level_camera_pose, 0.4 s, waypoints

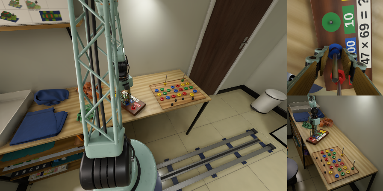R -147 661 618, 0 100 0, 81 0 59, 35. Base. Head -108 44. Camera 727, 0 69 72, 100 0 0
R463665404500600500581500559035 B500500500 E500500

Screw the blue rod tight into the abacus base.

R463665404500600500526500597035
